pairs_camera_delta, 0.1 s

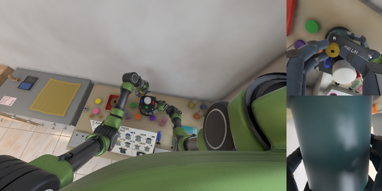R 33 85 978, -97 2 23, -9 89 -45, 99, tips 0 -57 145, 12 60 146, -12 59 147. L -4 -9 898, 0 46 89, 98 -17 9, 15, tips 0 16 144, 12 -17 146, -12 -16 146. Base. Head -14 63. Camera 985, 0 -46 -89

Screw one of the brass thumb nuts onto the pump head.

R: position x=+2 y=+7 z=+8 rotation rx=-0.1 ry=+0.8 rz=-0.1 grip=-15 thumb thumb_x=+0 thumb_y=+42 thumb_z=-5 index index_x=+0 index_y=-38 index_z=-2 middle middle_x=+0 middle_y=-38 middle_z=-2 | L: position x=+0 y=+0 z=+1 rotation rx=-0.1 ry=+0.0 rz=+0.0 grip=-15 thumb thumb_x=+0 thumb_y=-16 thumb_z=-6 index index_x=+0 index_y=+17 index_z=-7 middle middle_x=+0 middle_y=+15 middle_z=-6 | base forward=+0 left=+0 turn_left=+0.0 | head pan=+0.1 tilt=+0.0
